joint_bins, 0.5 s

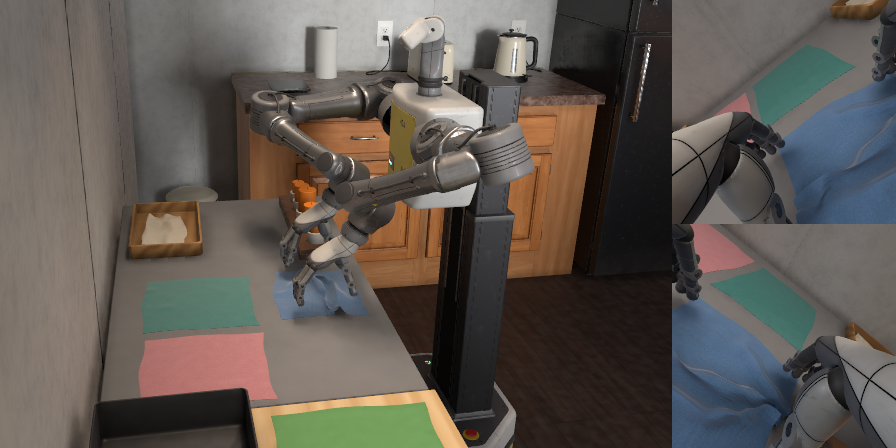R joints 95 5 -82 103 -122 96 -63, 395 182 48, -6 0 -100, 100 0 -6, 104, tips 9 -10 133, 25 113 135, 7 113 135, -12 113 131. L joints 50 108 -69 138 -126 44 -115, 399 377 52, -5 0 -100, -100 0 5, 104, tips 9 10 133, 25 -112 135, 6 -112 136, -11 -113 131. Torso joints 639. Base. Camera 728 1896 853, -21 -90 -38, -98 21 3

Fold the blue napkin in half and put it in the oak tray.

128 130 131 127 134 127 124 255 128 128 128 128 128 128 128 128 128 128 128 128 130 126 129 125 140 133 118 255 128 128 128 128 128 128 128 128 128 128 128 128 128 128 128 128
